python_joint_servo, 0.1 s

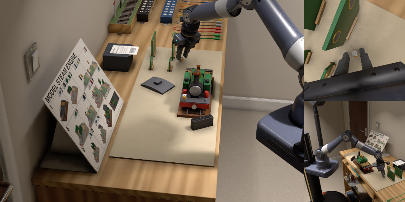R joints -9 62 53 -3 48 8, 718 93 887, 29 1 -96, 3 -100 0, 28. Torso joints 517. Base. Camera -872 1251 1904, 71 -45 -54, -53 -85 0
arm.servo_j([-0.151, 1.077, 0.931, -0.045, 0.837, 0.148])
arm.gripper.move(0.028)
torso.move(0.517)
base.move(0.000, 0.000, 0.000)

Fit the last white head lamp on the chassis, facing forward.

arm.servo_j([-0.150, 1.092, 0.932, -0.046, 0.821, 0.149])
